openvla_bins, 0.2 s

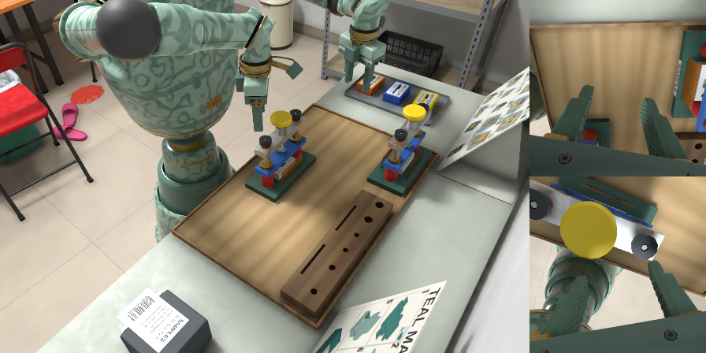R -13 -139 1000, 4 71 71, -5 71 -70, 62. L 241 -245 1122, 4 71 71, 62 54 -57, 50. Base. Camera 822, -4 -70 -71

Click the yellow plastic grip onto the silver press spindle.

107 142 110 128 120 120 144 128 128 128 128 128 128 116 128 128 128
